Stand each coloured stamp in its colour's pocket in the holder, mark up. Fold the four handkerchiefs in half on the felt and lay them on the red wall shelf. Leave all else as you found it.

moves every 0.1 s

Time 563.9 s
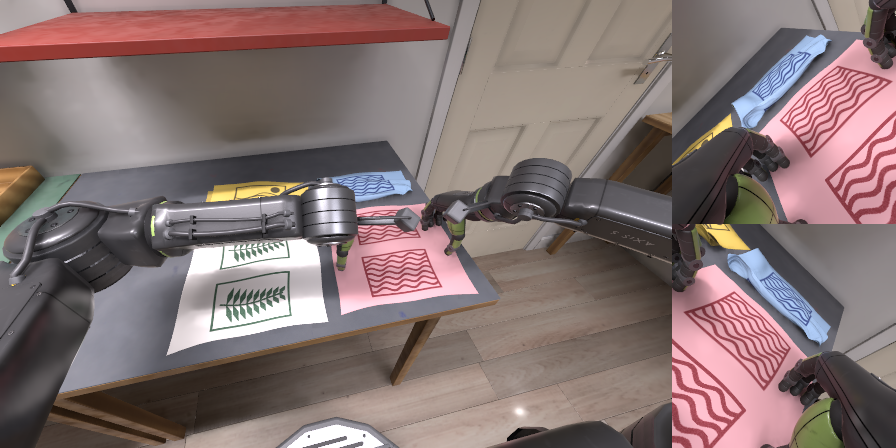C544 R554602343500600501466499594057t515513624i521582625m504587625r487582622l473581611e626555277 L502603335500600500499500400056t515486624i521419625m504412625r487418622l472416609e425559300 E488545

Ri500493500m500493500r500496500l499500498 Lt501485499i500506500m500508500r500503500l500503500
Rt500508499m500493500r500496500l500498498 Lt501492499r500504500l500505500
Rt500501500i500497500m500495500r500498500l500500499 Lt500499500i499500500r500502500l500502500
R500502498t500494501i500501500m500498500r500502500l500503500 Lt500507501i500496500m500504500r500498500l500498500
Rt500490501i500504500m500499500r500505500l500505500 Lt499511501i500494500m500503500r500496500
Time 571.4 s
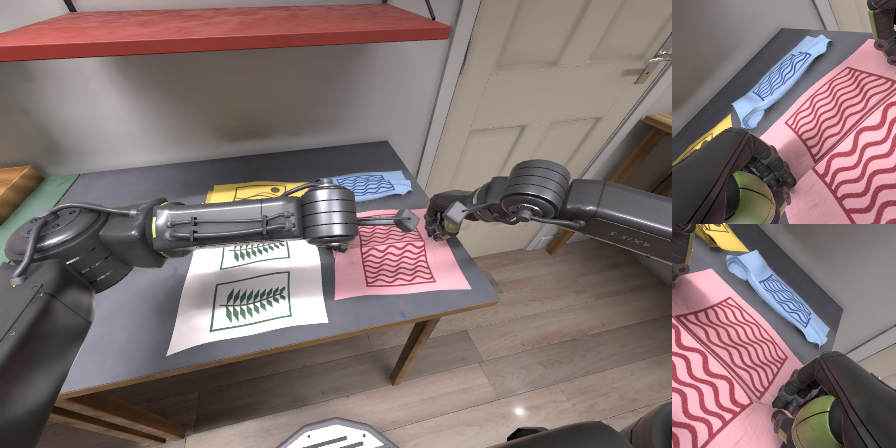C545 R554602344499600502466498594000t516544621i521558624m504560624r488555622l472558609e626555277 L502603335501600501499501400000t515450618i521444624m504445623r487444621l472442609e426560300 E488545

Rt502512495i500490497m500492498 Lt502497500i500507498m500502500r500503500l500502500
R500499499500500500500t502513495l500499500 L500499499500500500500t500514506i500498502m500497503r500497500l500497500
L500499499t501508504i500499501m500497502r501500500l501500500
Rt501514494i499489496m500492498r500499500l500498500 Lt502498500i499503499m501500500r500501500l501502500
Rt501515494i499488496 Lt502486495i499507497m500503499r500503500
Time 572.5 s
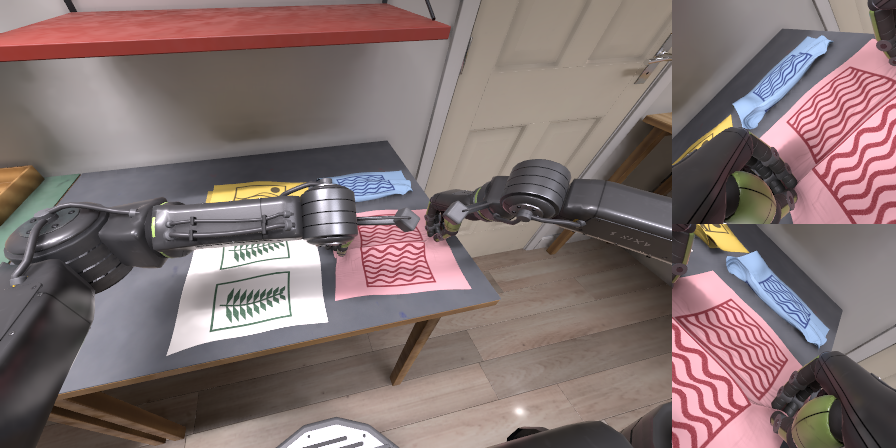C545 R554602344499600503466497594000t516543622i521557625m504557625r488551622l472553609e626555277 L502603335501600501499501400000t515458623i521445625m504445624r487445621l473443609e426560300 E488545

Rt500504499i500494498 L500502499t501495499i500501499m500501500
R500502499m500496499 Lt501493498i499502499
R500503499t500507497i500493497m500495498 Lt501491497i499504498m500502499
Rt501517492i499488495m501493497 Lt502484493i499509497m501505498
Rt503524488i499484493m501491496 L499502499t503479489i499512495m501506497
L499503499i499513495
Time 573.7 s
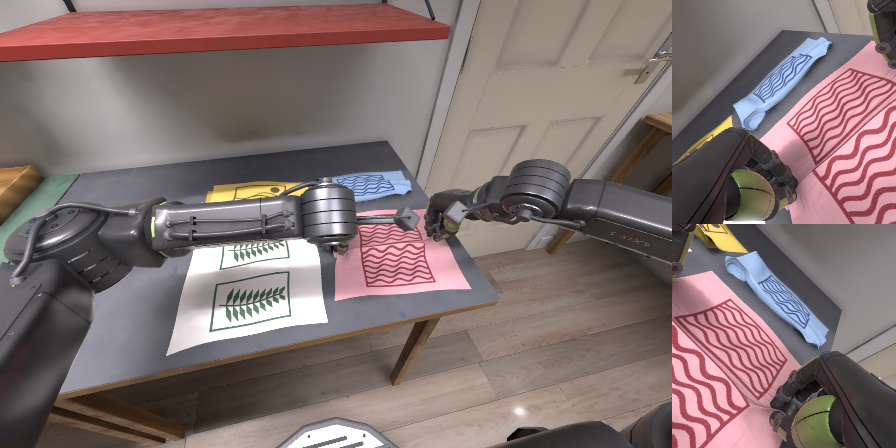C545 R554602344499600503466497594000t517543622i522557625m504556625r487551622l472552609e626555277 L502603336501600501499501400000t515455624i521445627m504449626r487453621l472450609e425560300 E488545

Li500508498
Lt501494497i499508497m500503498
R499500499 Lt502479491i499515494m501508496
R499501499 L499502498t504467484i498520491m501510494
Lt505466484i497519491m501511495
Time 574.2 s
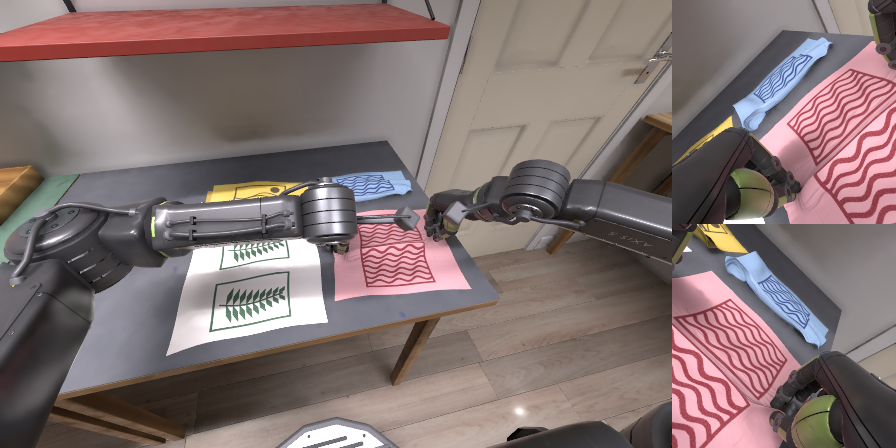C545 R554602344499600503466497594000t517543622i522557625m504556625r488550622l472552609e625555277 L502603336501600502499502400000t513453624i522450626m504451626r487453621l472451609e425560300 E488545

R499502499
L499502499
hold
hold
hold
R499503500
hold
R499502499 L499503499
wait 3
R499501500 L499501499
R499500500500500500500 L499500499500500500500
R499497500 L499497499501500500500
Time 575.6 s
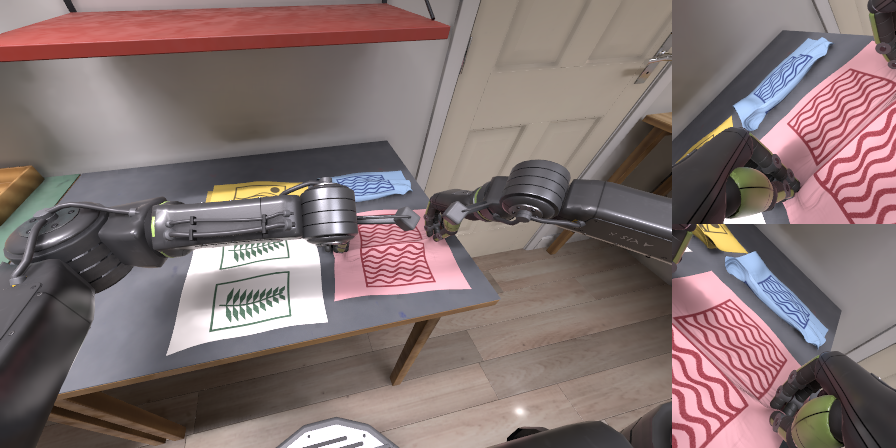C545 R554602345499600503466497594000t517543622i522557625m504556625r488550622l472552609e625555277 L502603336501600502499502400000t514451624i523449626m505451626r487453621l472451609e425560300 E488545

R499493500501500500500 L499494499502500500500
R499490500502500501500 L499491499502500500500
R499489499 L499489499502500500500
R500489499502500501500i497483493 L500489499502500500500
R500489499 L500489499503500500500
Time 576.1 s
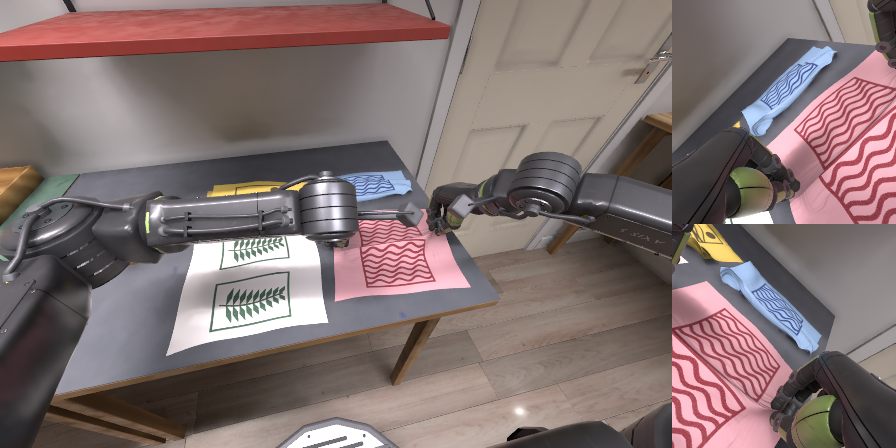C545 R554597345498600506466494594000t516543622i521557625m504555625r488550622l472552609e626554276 L502598336501600505499505400000t514451624i523449626m505451626r487453621l472451609e425558300 E488545

R499490500m500491496 L499490499
R499491500501500500500 L499492499502500500500t501505501i498500500m499499499r500496500l500496500
R499493499 L499494499t501506501
R499495499501500501500t503525488 L499495499
Lt501502500i499503499
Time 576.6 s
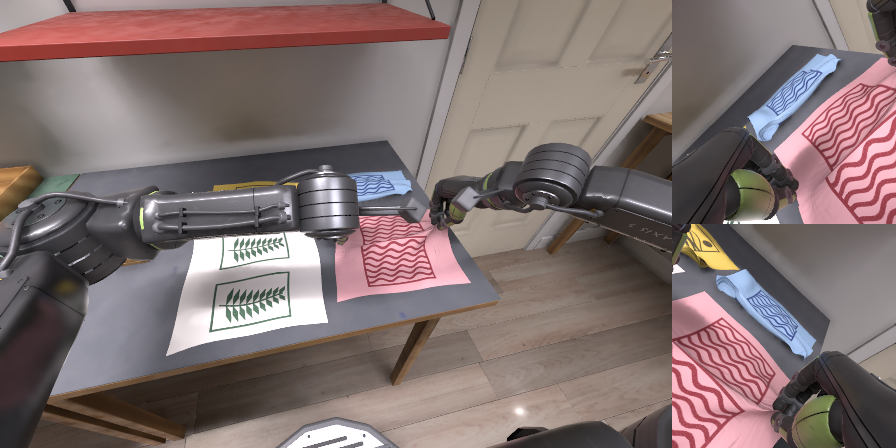C545 R554594345497600507466492594000t515543622i519557625m504555625r488550622l472552609e626554275 L502595336500600508499508400000t514456625i521447626m504450626r487450621l472447609e425556300 E488545

Lt501498499i500504498m500501499
Ri501481493m501491496r500499500 Lt501499500i500503499
Rl500499500 Lt501499499i500502499
Lt501499499
Rt502526487i497482492m501490496r500499500
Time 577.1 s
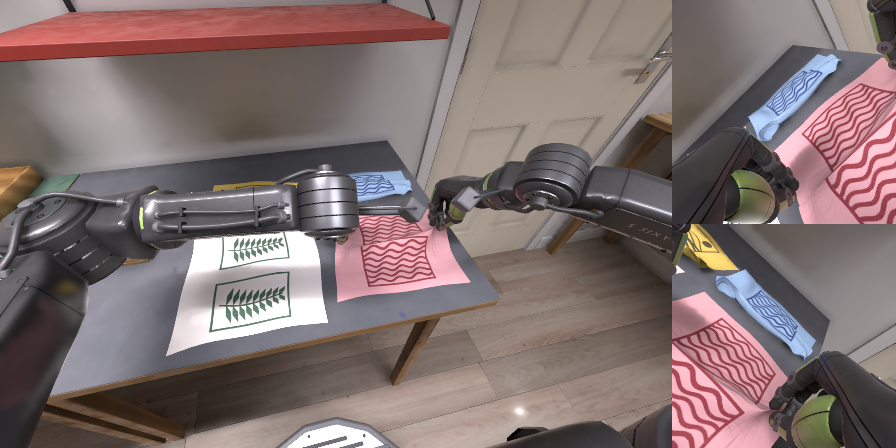C545 R553594345497600508466492594000t517542623i523556626m504555625r488549622l472551609e626554275 L502595336500600508499508400000t514456624i522448626m503450625r487449621l472447609e425556300 E488545

Lt501498499i500503499
Ri497482492 Lt501497499
hold
Ri500481492l500499500 Lt501498499
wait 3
Rt504527487
L500499499i500502499
Lt500501500i500500499m500498501r500498500l500499500
L501500500t500505500i500497500m500495500r500496500l500496500
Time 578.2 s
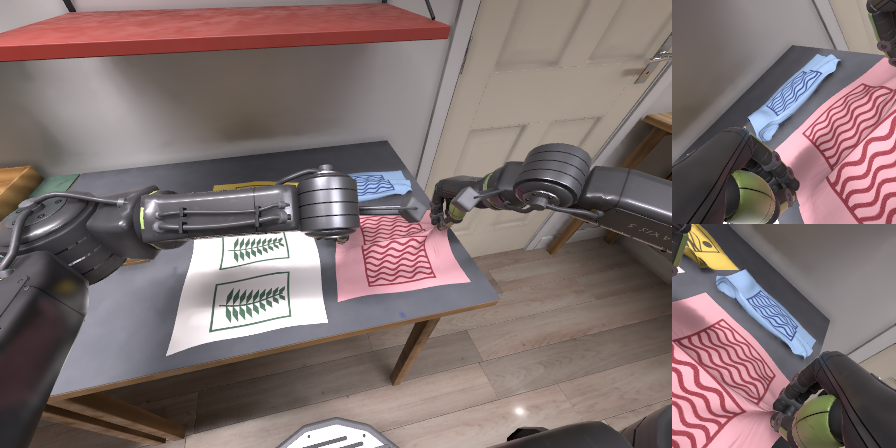C545 R553594345497600508466492594000t515542623i518557626m505554626r487548622l472550609e626554275 L502595336500600508499508400000t514456623i522448625m504450625r487449621l472447609e425556300 E488545

L503501500498501500500t500517501i500486501m500489501r500487500l500487500
L504501500497501501500t500509501i500493501m500494500r500494500l500494500
L504501501497501501500t500516500i499485500m500489499r500488500l500490500
L504501501498501500500t500504500i499497500m500495500r500496500l500496500
L503501501498501500500t501514500i499486499m500487500r500485500l501488500
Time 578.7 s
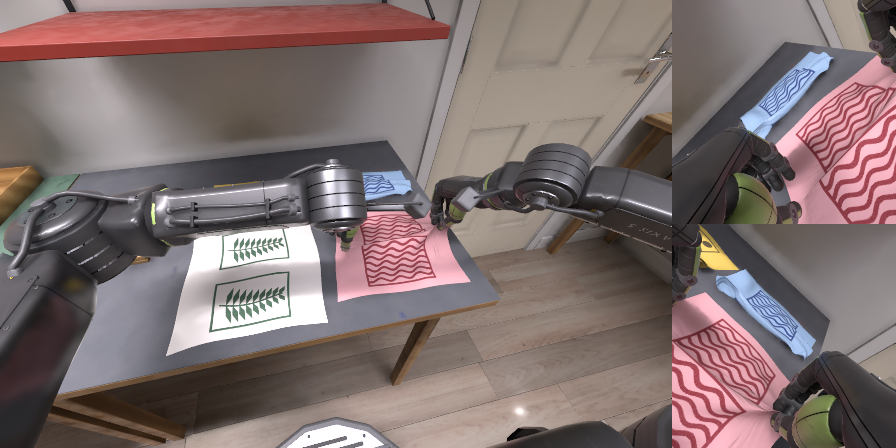C545 R553594345497600507466492594000t515542623i518557626m505554626r487548622l472550609e626554275 L504596337500600503497503400023t514473624i522434626m503437625r487435621l472434609e428556300 E488545

L503502500497501500500t501503500i500497499m500494500r500496500l500494500
L502502500t501513500i500486499m500486500r500486500l500485500
L502503500499501500500m501488500r500490500
L501504499t500509500l500490500
L501504499r500496500
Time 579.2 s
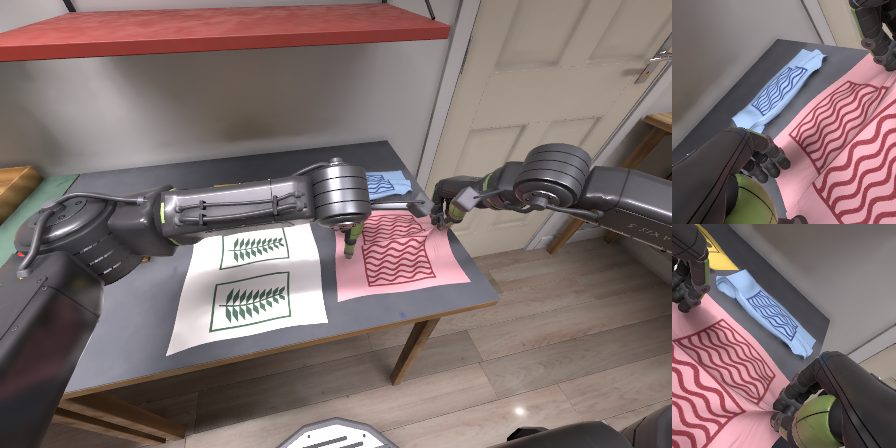C545 R553594345497600507466492594000t515542623i518557626m505554626r487548622l472550609e626554275 L505598337499600500496500400052t515486624i522419625m504420625r487419622l472418609e429557301 E488545

L500503499m500499500
L500501499499500500500
L499500499
hold
hold
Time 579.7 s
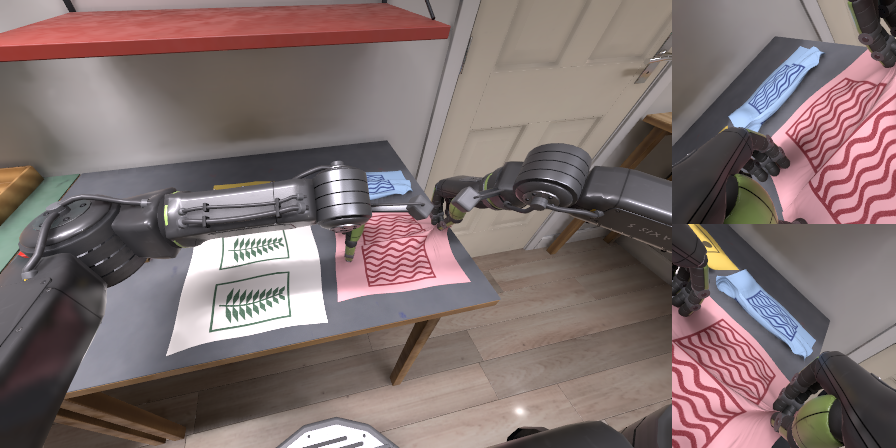C545 R553594345497600508466492594000t515542623i518557626m505554626r487548622l472550609e626554275 L506599337499600499496499400054t515488624i522419625m504419625r487418622l472416609e430558301 E488545

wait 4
L499501499
L499504499
L499505499501500499500
L500505499
hold
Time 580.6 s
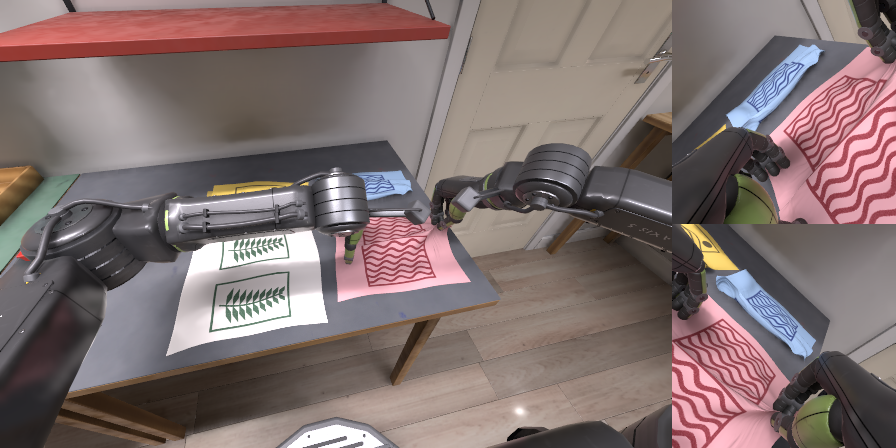C545 R553594345497600507466492594000t515542623i518557626m505554626r487548622l472550609e626554275 L506601337500600500496500400054t515488624i522418625m504419625r487418622l472416609e429560300 E488545

hold
L499499499
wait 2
L500500499
L500501499
L499502499
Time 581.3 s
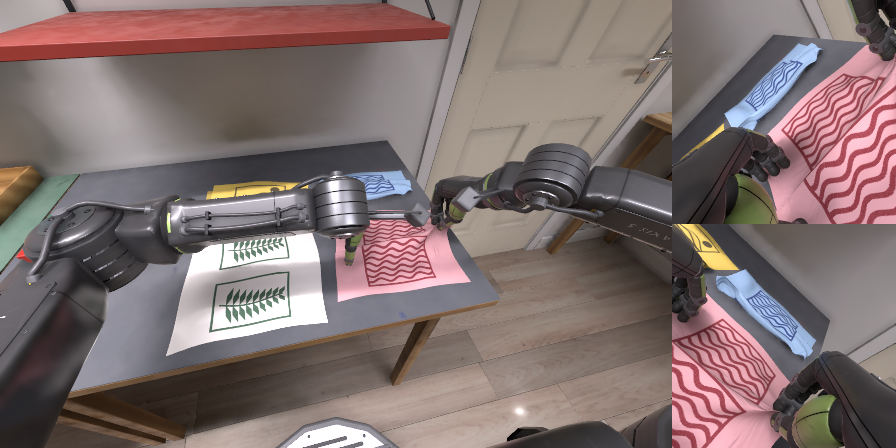C545 R553594345497600507466492594000t515542623i518557626m505554626r487548622l472550609e626554275 L506603337500600500496500400054t515488624i522418625m504419625r487418622l472416609e429560300 E488545

L499502499
L499502499
L499503499
hold
hold
Lt501500501m500499501
L499502499
Lt501499501
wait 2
Lm499499500
L499502499499500500500
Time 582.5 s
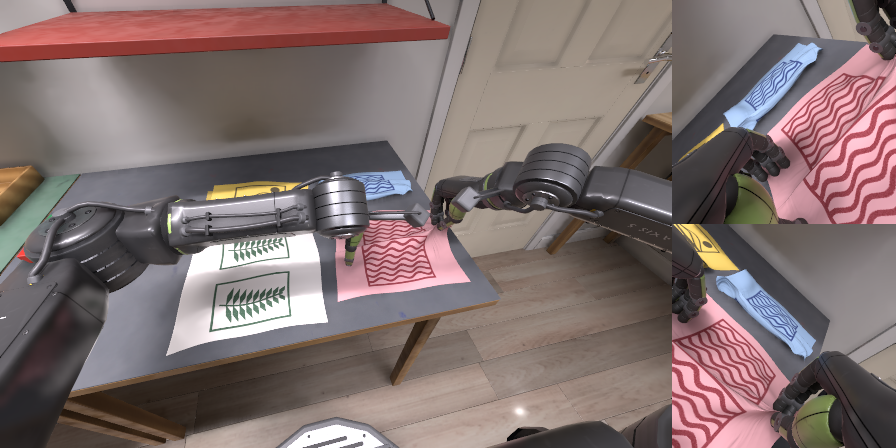C545 R553594345497600508466492594000t515542623i518557626m505554626r487548622l472550609e626554275 L506603337500600500496500400054t515488625i522419625m504419625r487418622l472416609e429560301 E488545

Lt501500499
hold
Lm500498501
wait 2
Lt500496500i499502500m500500501r500506500l501506500
L499502499t500492500i499504500m500502500
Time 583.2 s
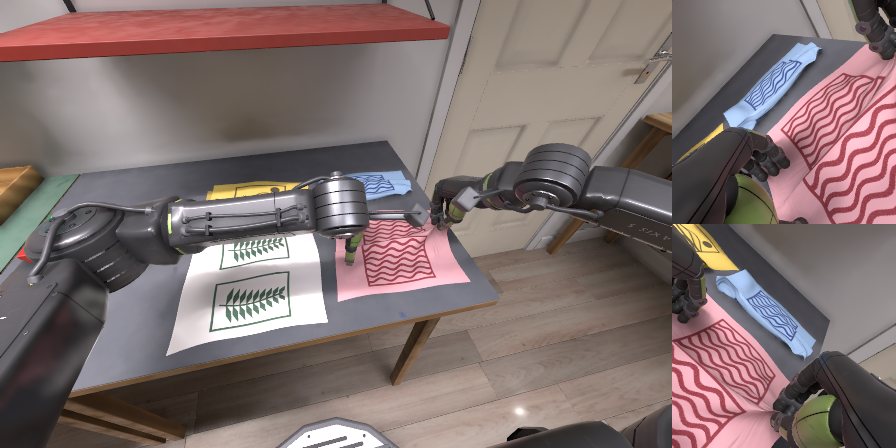C545 R553594345497600508466492594000t515542623i518557626m505554626r487548622l472550609e626554275 L506603337500600500496500400053t515487624i521419625m504419625r487419622l472417610e429560301 E488545

Lt500488499i499506500m500503500
L499503499t500491499i500505500m500503500r500503500l500503500
Lt500491499i500505500m500504500r500503500l500503500
L499502498t500497500m500504500r500504500l500504500
Lm500504500
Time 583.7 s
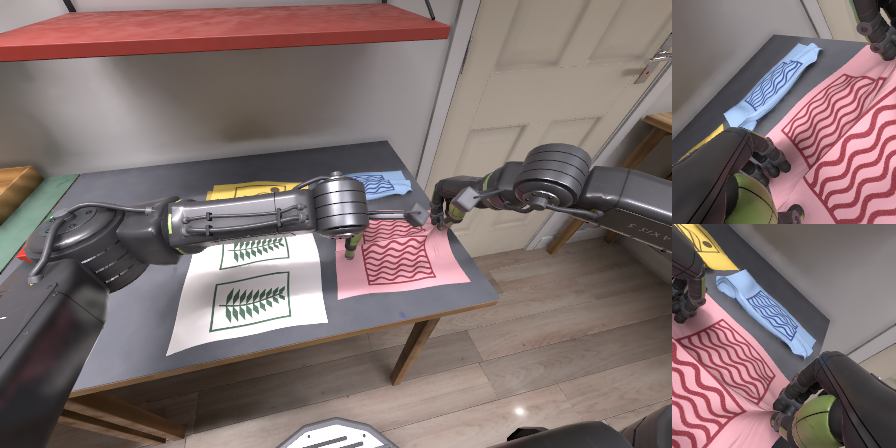C545 R553594345497600508466492594000t515542623i518557626m505554626r487548622l472550609e626554275 L506603338500600500496500400037t515475623i521424625m504421625r487426622l473424609e429561300 E488545

Lt500502501m500504500r500503500l500503500
Lt500500501i500504499m500504500
L499503497t500501500i500504500r500502500l500502500
Lt500496500i500505500m500505500r500502500l500502500
Lt500496499i500504500l500502500
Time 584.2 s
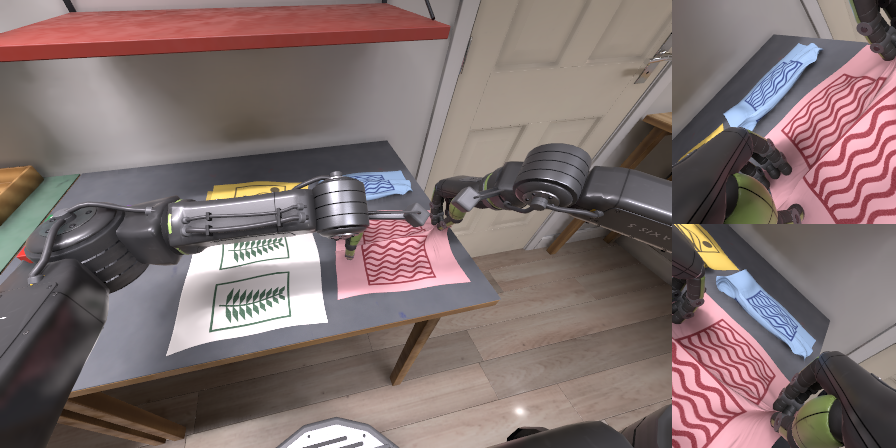C545 R553594345497600508466492594000t515542623i518557626m505554626r487548622l472550609e626554275 L506603338500600500496500400034t515474624i521428625m504423625r487430622l473428609e429561300 E488545

L499502498t500491498i500506499m500507499r500502500
Lt501491498i500506499m500508499r500502500l500502500
Lt501490497i500506499m500509499r500502500l500502500
L499502497r500502500l500503500
Lt500494498i500504499m500508499r500503500l500503500
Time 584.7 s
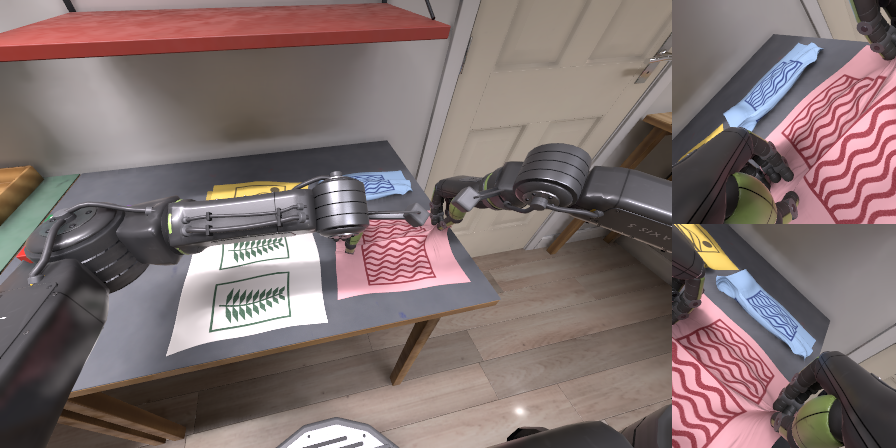C545 R553594345497600507466492594000t515542623i518557626m505554626r487548622l472550609e626554275 L506603338500600500496500400015t517462620i521436624m504428624r487433622l472431609e429561300 E488545

L499503497t500497500
Lt500495499i500504499m500507499r500502500l500502500
L499502497r500502500l500502500
Lt500493498i500505499m500508499r500502500l500502500
L499502497r500502500l500502500
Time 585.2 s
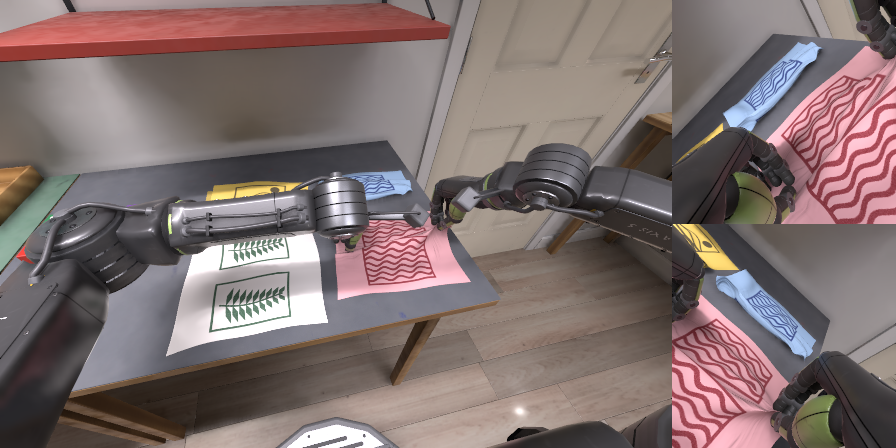C545 R553594345497600508466492594000t515542623i518557626m505554626r487548622l472550609e626554275 L506603337500600500496500400002t517455619i521442623m504434624r487437622l472435609e429561300 E488545

Lt501494498i500505499m500507499r500502500l500502500
Lr500503500l500503500
L499502498t498510506i500497503m500496502r500505500l500506500
Li500497503r500505500l500506500
Lt499507504i500498502r500505500l500506500
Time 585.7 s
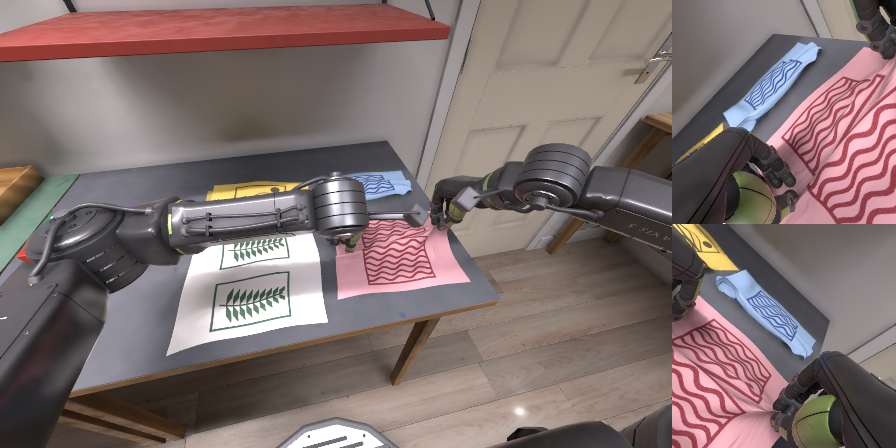C544 R553594345497600508466492594000t515542623i518557626m505554626r487548622l472550609e626554275 L506603337500600500496500400006t515460623i520443624m504435624r487443622l472442610e429561301 E488545

Lt500500501i500501501r500505500l500506500
Lt500499501i501502501r500505500l500506500
Lt500498501i501503501r500505500l501506500
L499503498t500497500i500504500r500505500l501505500
L500503498t499495500i500506500r500505500
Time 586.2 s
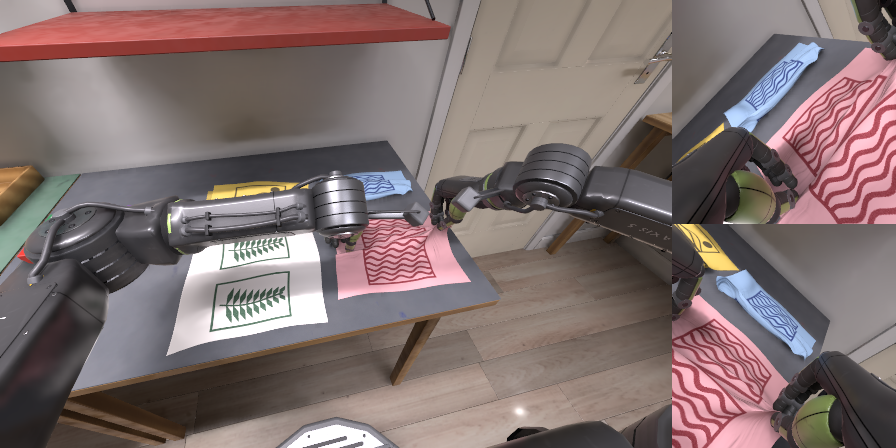C545 R554594345497600508466492594000t515542623i518557626m505554626r487548622l472550609e626554275 L506603338501600500496500400005t515458624i521445626m504432625r487450622l472450610e429561300 E488545

L500503498t499495500i500502499
Lt500496500
L500502497t501494498i500507498m500502500r500494500l500494500
Lt502483492i499513496m500505498r500494500
Lt504472486i498520492m500510497r500496500l500496500
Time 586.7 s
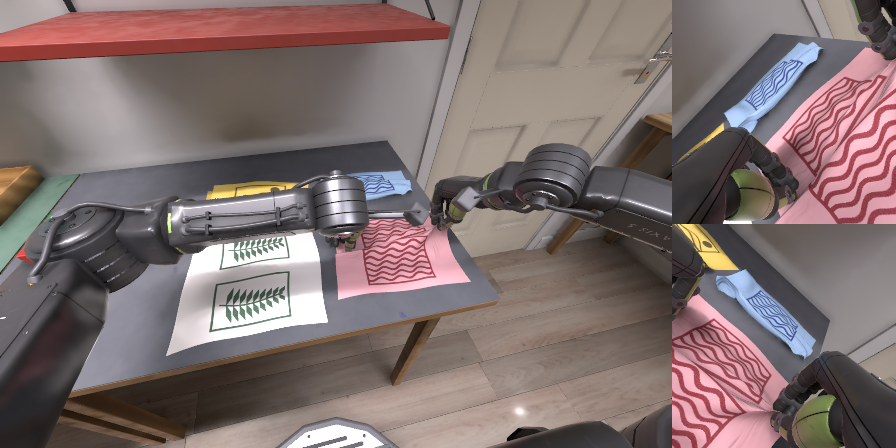C545 R554594345497600507466492594000t515542623i518557626m505554626r487548622l472550609e626554275 L506603337500600499496499400000t514453624i522447626m504435624r487448622l473446610e429561300 E488545

L500503498t505470485i498521491m500509497
hold
Lt507480489m501504499
hold
hold
L498497498
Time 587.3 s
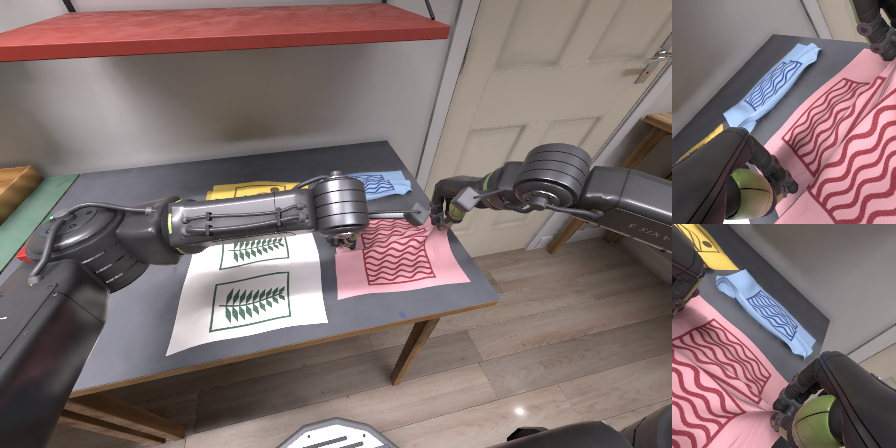C545 R553594345497600508466492594000t515542623i518557626m505554626r487548622l472550609e626554275 L506603337501600499496499400000t511446621i520450626m504438624r487448622l473446610e429561300 E488545

L498495498
L499491499
L499490499i499517492
L499491499t507489494i500511495m500504499r500498500l500498500
L499494499t505506501i500499499m500503501r500495500l500495500
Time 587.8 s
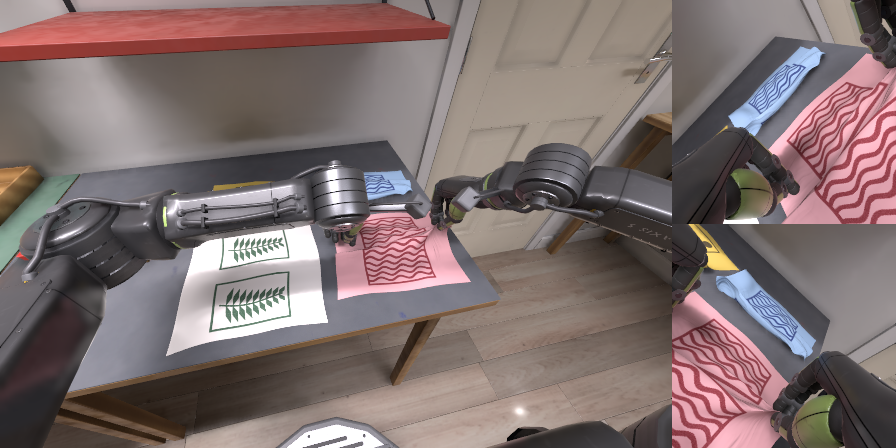C545 R553594345497600508466492594000t515542623i518557626m505554626r487548622l472550609e626554275 L506599337500600499496499400000t512446621i522452625m504438624r487447622l473445610e429559300 E488545

L499496498501500501500t503521503i501485502m500496502r500490500l500487500
L499497498i501489502m500501501r500494500l500495499
L499497498t503524503i502481503m500490500r500487500l498486500
L499497498t501511501i500494500m500499500r500496500l500497500
L498497498t500516500i499486499m500488500r500491500l500486500
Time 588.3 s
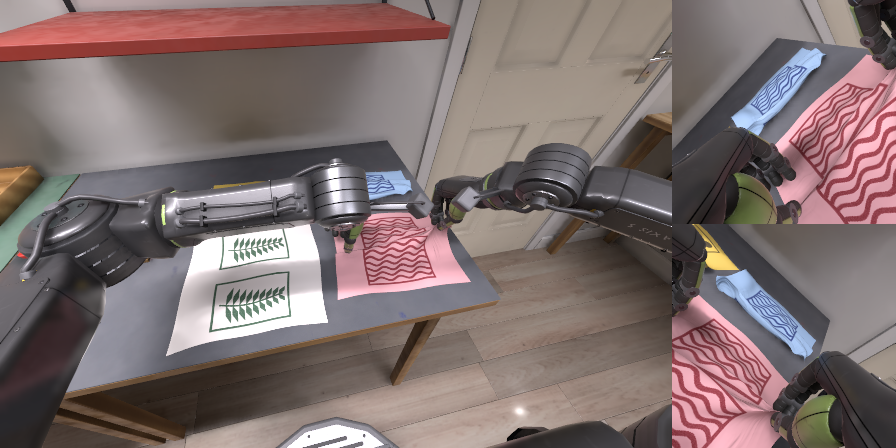C545 R553594345497600508466492594000t515542623i518557626m505554626r487548622l472550609e626554275 L505598337499600500496500400022t514471624i522435626m504433625r487434622l472431610e429558301 E488545

L499497498t500505500i499496499m500499500r500497500l501498500
L499497499t501514501i499486499m500487500r500489500l501487499
L499497499t501514501i499486500m500487500r500484500l501489500
Lr500488500l501490500
Li500494500r500492500l500496500
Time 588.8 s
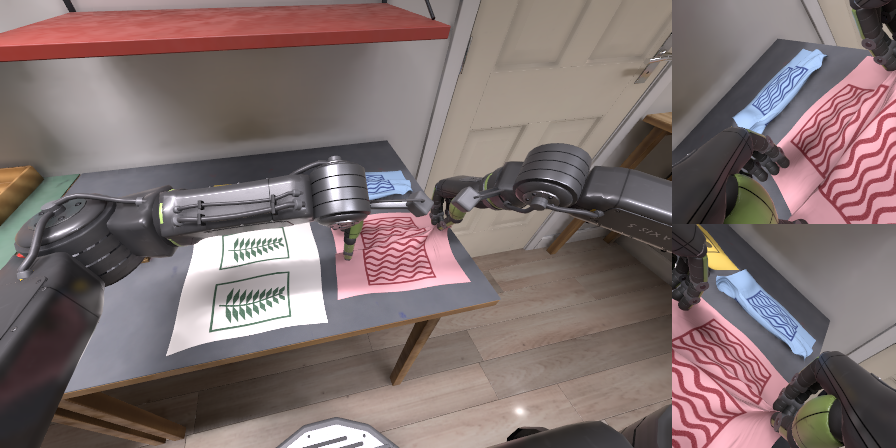C545 R553594345497600507466492594000t515542623i518557626m505554626r487548622l472550609e626554275 L505597337499600500496500400058t515490625i521416626m504416626r487417622l473415610e429558301 E488545

Ll500497500
hold
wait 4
L500499497t500497500i500501500m500501500r500501500l500502500
L500500496t500491499i500504499m500503499r500504500l500504500
L499500495501500499500t500496500i500501500m500502500
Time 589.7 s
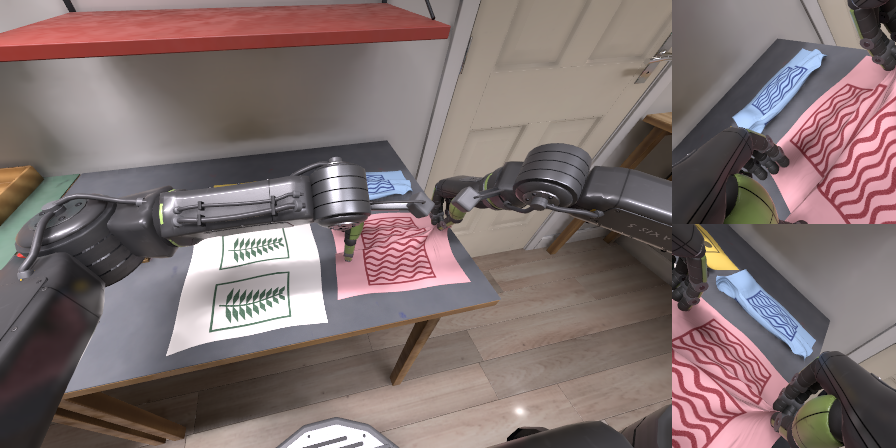C545 R553594345497600507466492594000t515542623i518557626m505554626r487548622l472550609e626554275 L505597336499600500496500400056t515488625i521417626m504416625r487416622l473415610e429558301 E488545

L499500495t501487499i500507500m500505500r500505500l500504499
L499500495500499500500t500498500i500502500m500501500
L499500495500499500500t500490499i500507500m500503500r500504500l500504500
L500499495t499500500i500502500
L500500495t500493499i500505499m500503499r500503500
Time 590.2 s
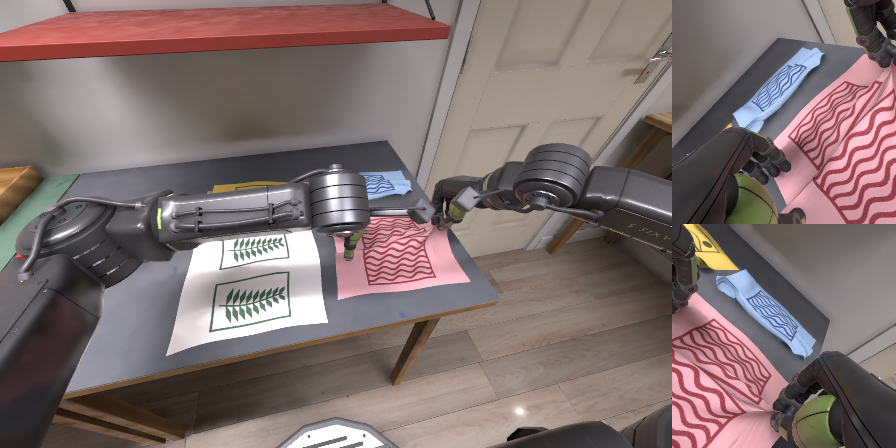C545 R553594345497600507466492594000t515542623i518557626m505554626r487548622l472550609e626554275 L505598334500600500497500400040t515478624i521424625m504421625r487423622l473421609e429558300 E488545

L500501496t500502500i500501500m500501500l500501500
L499503497t500504500m500503500
L499505497500499499500
L499506497
L500506498
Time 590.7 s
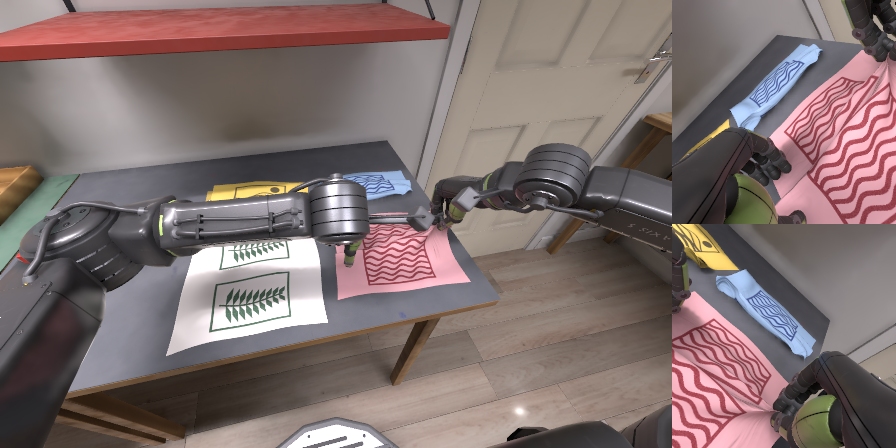C545 R553594345497600507466492594000t515542623i518557626m505554626r487548622l472550609e626554275 L505600332501600500498500400042t515481624i521425625m504424625r487424622l473422609e428560300 E488545

L500505499t500501501
hold
L499500499
hold
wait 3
L499500499
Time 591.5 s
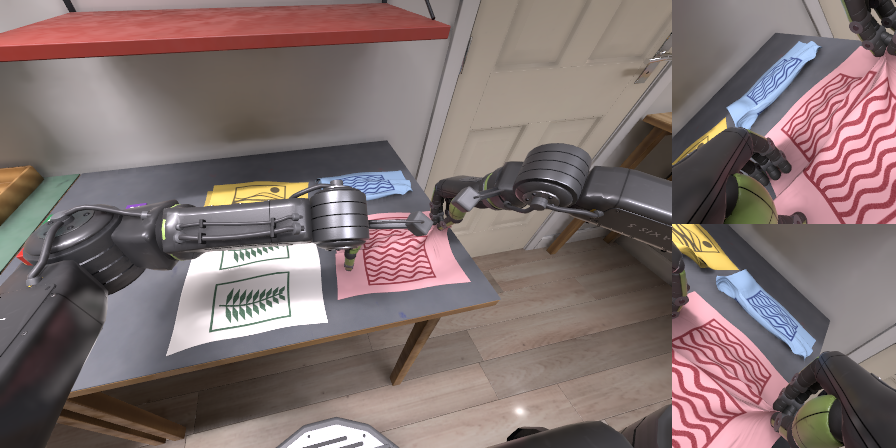C545 R553594345497600507466492594000t515542623i518557626m505554626r487548622l472550609e626554275 L505602332501600500498500400043t515482625i521425625m504424625r487424622l473422609e428561300 E488545

L499501499
L500502499
hold
L499501498
L499502499
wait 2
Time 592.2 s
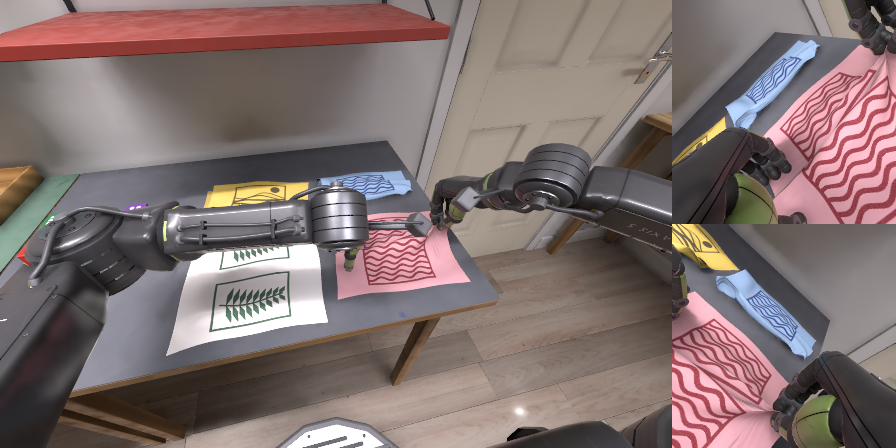C545 R553594345497600508466492594000t515542623i518557626m505554626r487548622l472550609e626554275 L505603333501600500498500400042t514482625i521425625m504424625r487424622l473422609e428562300 E488545

Lt501498500i500501500r500504500l500504500
L499501499t501494499i500503500m500501500r500506500l500506500
Lt501489498i500505499m500502500
Lt501486498i500506499m500503500l500503500
Lt501487498i500506499m500504500r500502500l500502500
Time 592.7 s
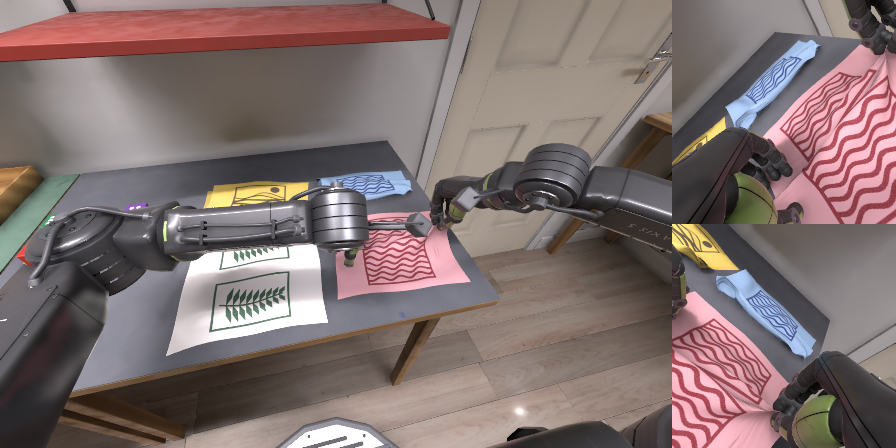C545 R553594345497600508466492594000t515542623i518557626m505554626r487548622l472550609e626554275 L505603333501600500498500400031t515473623i521430625m504425625r487430622l473428609e428562300 E488545

Lt501491498i500505499m500505499r500502500l500503500
L499501498t500497500i500503500r500503500l500504500
Lt500501501m500504500r500504500l500504500
Lt499505502i500499501
L499501498r500503500l500502500
Lm500503500l500502500
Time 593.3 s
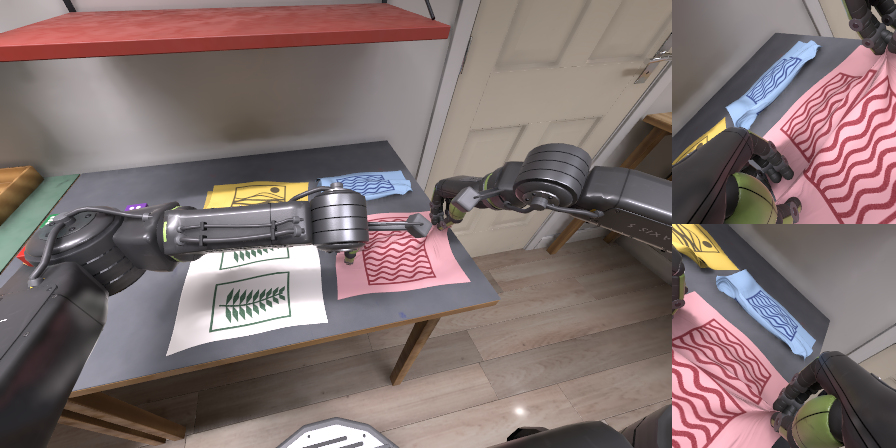C545 R553594345497600508466492594000t515542623i518557626m505554626r487548622l472550609e626554275 L505603333501600501498501400022t516468623i521433625m504428625r487436622l472434609e428562300 E488545

Lt500504501r500499500l500499500
Lt499505501i500499500m500503500r500497500l500497500
Lt499506501i500498500r500495500l500495500
Lt499502500i500499500m500500501r500501500l500501500
Lt500497500i500502500m500501500
L499501497t501492498i500505499m500502499
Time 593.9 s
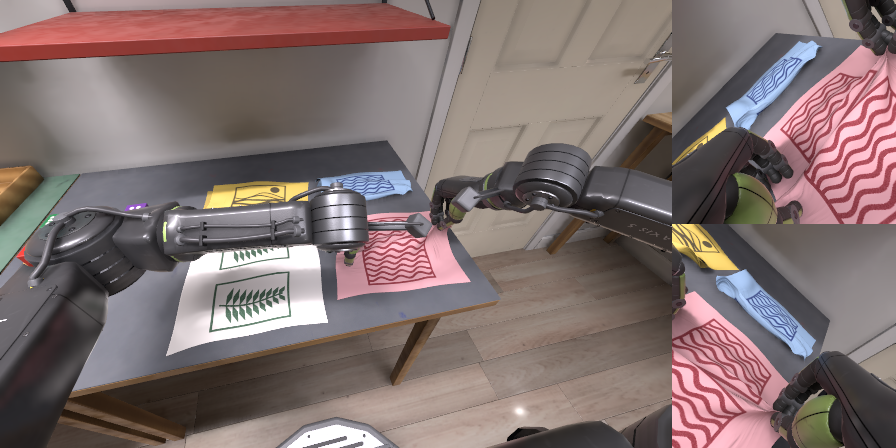C545 R553594345497600508466492594000t515542623i518557626m505554626r487548622l472550609e626554275 L505603333501600501498501400025t515471624i521432625m504428625r487434622l472432609e428562300 E488545

Lt501487497i500507499m500504499
Lt501487496i500507498m500505499
Lt501487496i500507498m500506499l500501500
L500501498t501489496i500507498m500507499r500502500l500502500
L500501498500500500500t501492497
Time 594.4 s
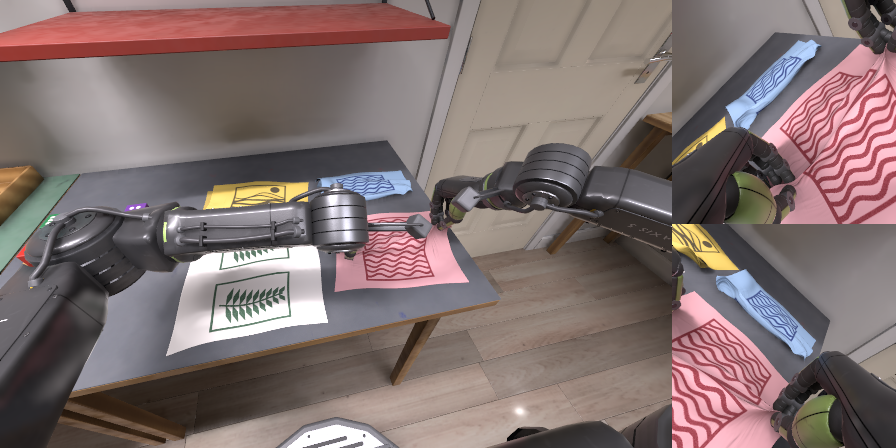C545 R553594345497600507466492594000t515542623i518557626m505554626r487548622l472550609e626554275 L505603332501600501498501400003t517455620i521441623m504433624r487436622l472434609e428562300 E488545

Lm500505499r500503500l500502500
Lt500496499i499504499m500503500l500502500
L499501498t500494498i499506499m500503500r500502500
Lt501486494i499511497m500505499l500502500
Lt502484492i500512496m500506498r500502500
Lt502483492i500513496m500506499l501502500
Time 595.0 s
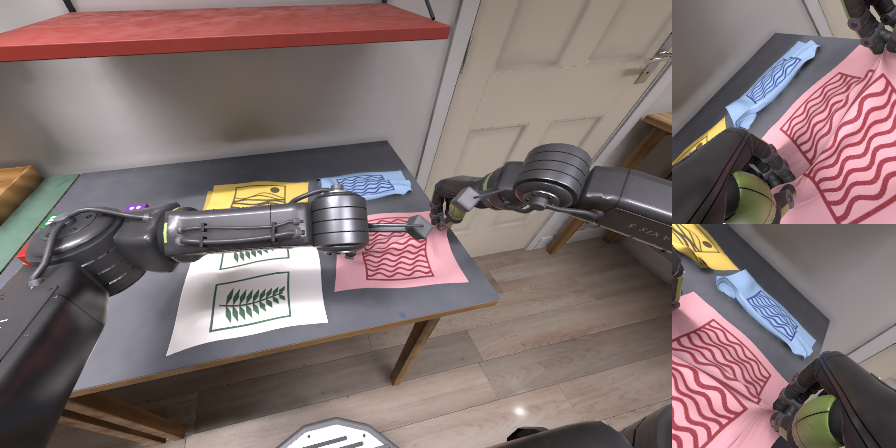C545 R553594345497600508466492594000t515542623i518557626m505554626r487548622l472550609e626554275 L505603332501600501497501400000t516454620i521441624m504439623r487440622l472438609e428562300 E488545

Lr500502500l501502500
L500501499t502483492i499514495
Li498515495m501505499r500502500l500502500
Lt502482491r500502500l500502500
Lr500502500
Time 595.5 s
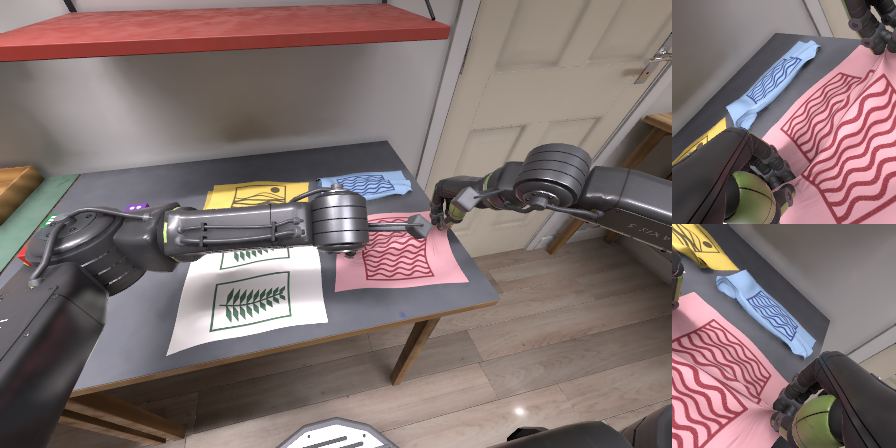C545 R554594345497600508466492594000t515542623i518557626m505554626r487548622l472550609e626554275 L505603333501600501498501400000t515453620i521441625m504441624r487442622l473441609e428562300 E488545

Lt503481491i499516494m500505498r500502500l500502500
hold
hold
L499500499t503481490i500517494r500501500l500501500
L499498500501500501500
R499498499 L499494501
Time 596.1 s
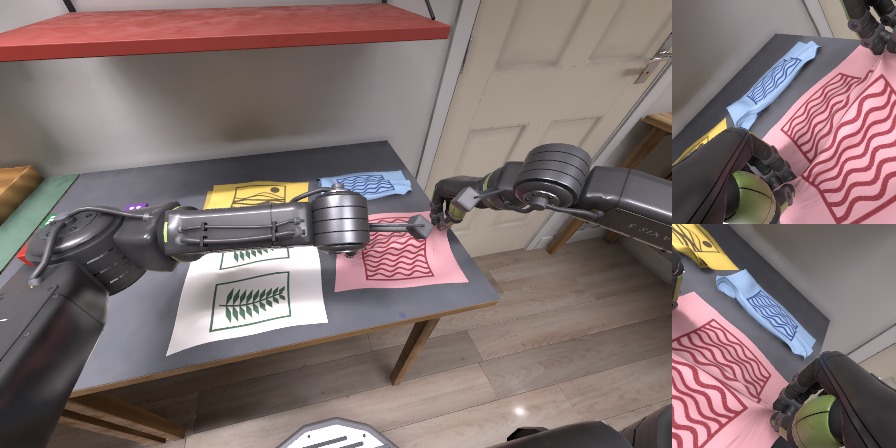C545 R554594345497600507466492594000t515542623i518557626m505554626r487548622l472550609e626554275 L505603333500600502497502400000t515453621i522441625m504441624r487445622l472443609e429562300 E488545

R499497499 L498490501502500500500t503480490m500506498
R499497499501499499500 L498487501503500500500r500501500
R499497499 L499486501504500500500i498517493l500501500
R500496499 L499486501504500500500
R500495500501500500500 L498486502503500500500m501507497r500501500
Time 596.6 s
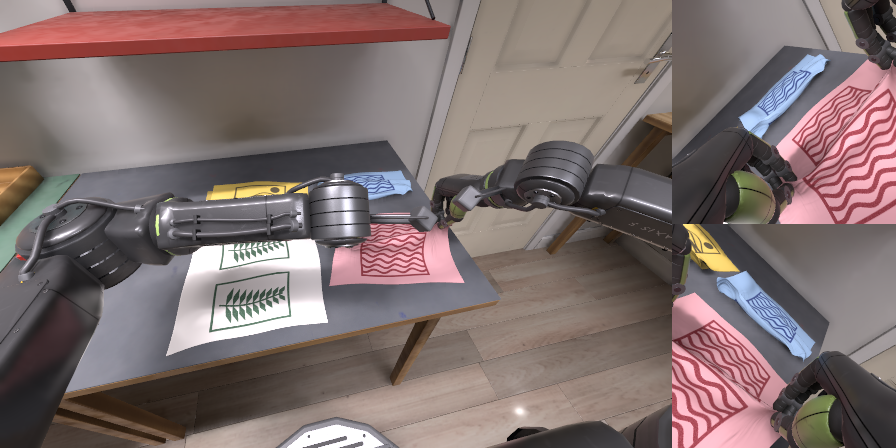C545 R554593345497600508465491593000t515542623i518557626m505554626r487548622l472550609e626554275 L505596334500600507497507400000t515452621i522441626m504441624r487445622l472444609e428559300 E488545

R499491502503500501500 L498484504504500500500
R498487503504499501500 L498484506505500500500t504480490
R498485504505499502500 L498483506506500500500
R498483505506499502500 L497483507506500500500i498518493
R498482506506499502500 L497483507506500500500l500501500
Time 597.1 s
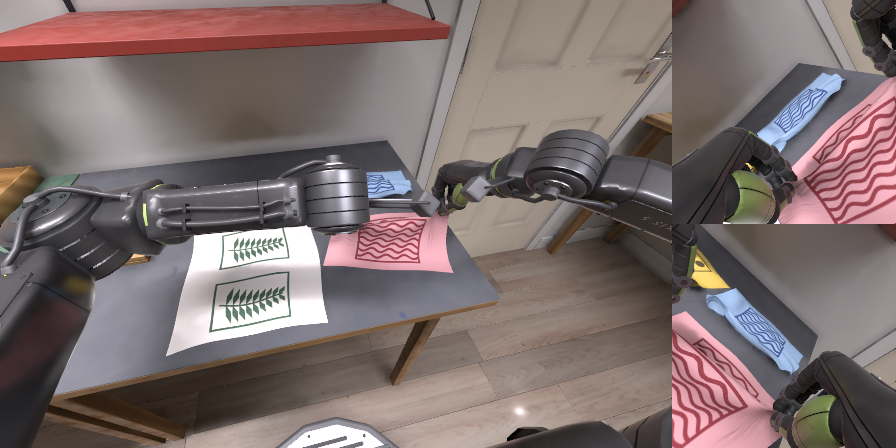C545 R553587348495599516464483592000t515543623i518557626m505554626r487548622l472550609e626553274 L504588338500599516497516401000t515452621i522441626m505441624r487446622l472444609e428554300 E488545

R498483507506500502500 L497483508506500499500e499490500
R498484508505500502500e501498499 L497483509506500499500r500501499e498489499
R497484509505499503500e499500502 L497484510506500500500
R496485511505499502500 L497486512506500500500
R496485513505499502500 L497485513506500500500
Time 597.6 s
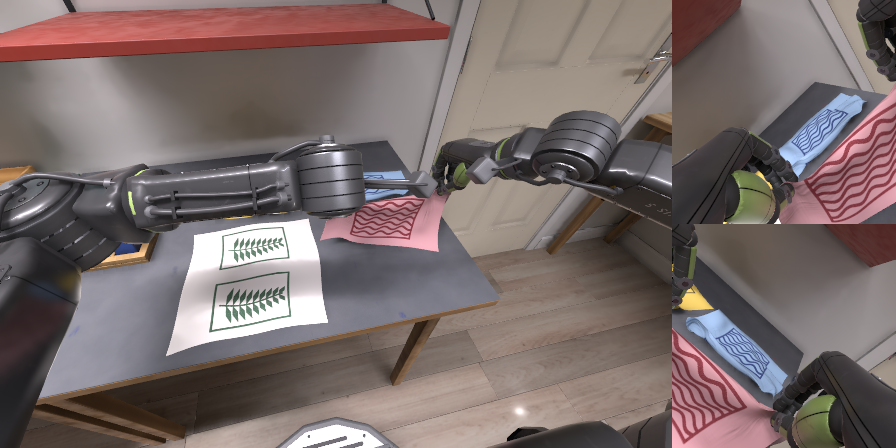C545 R552578354490596526464472589000t515543623i518557626m505554626r487548622l472550609e626553276 L503579345500596528497528404000t515452621i523442626m505441624r487447621l472445609e426550300 E488545

R496485514505499502500 L496485514506500500500
R496485514505500502500 L496486514505500499500
R496486515505500502500 L496487514505500499500
R496488515505499502500 L496488515505500500500
R496490516504500501500 L496490516504500500500
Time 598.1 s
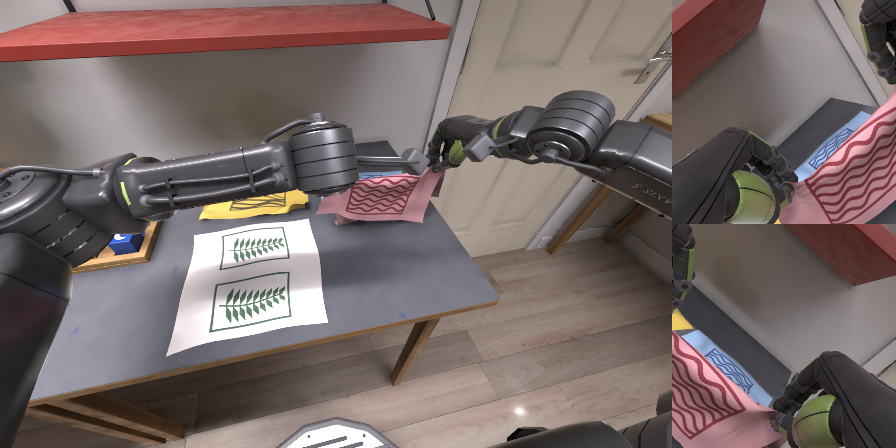C545 R550571363486593534464463586000t515543623i518557626m505554626r487548622l472550609e624553280 L501573354501593536497536407000t515452621i523442626m505441624r487447621l472445609e425548300 E488545

R496492517503500501500 L495491517503500500500
R495493517503500501500 L495493517503500500500
R495494515 L496494515e501496500
R497495511502500500500 L497496511502500499500e501496500
R498496506 L498497506
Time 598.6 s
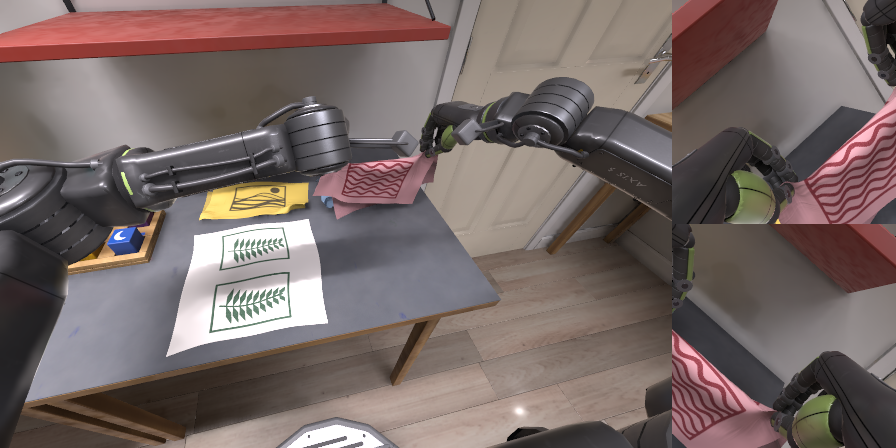C545 R548568372485591538465460584000t515543623i518557626m505554626r487548622l472550609e621553286 L499570362501592540497540408000t515452621i523442626m505441624r487447621l472445609e425546299 E488545

R499498502 L498498502
hold
L499499499
hold
hold
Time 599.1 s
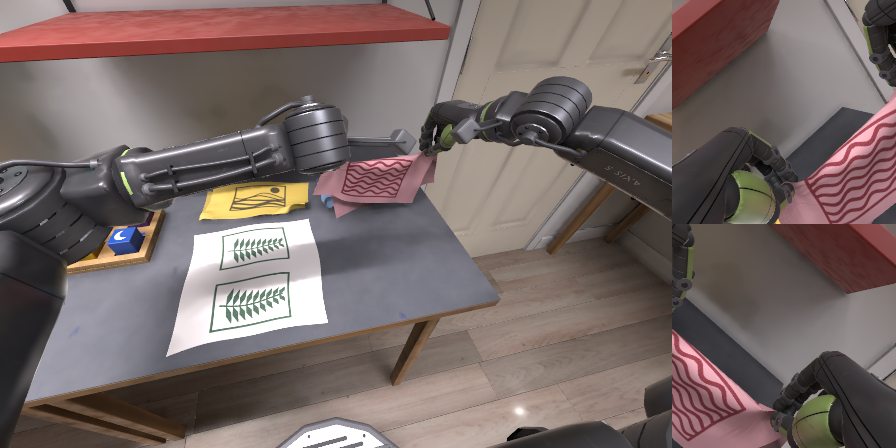C545 R548568372485591538465459584000t515543623i518557626m505554626r487548622l472550609e620553286 L499570363501592540498540409000t515452621i523442626m505441624r487447621l472445609e425546299 E488545

hold
hold
hold
hold
hold
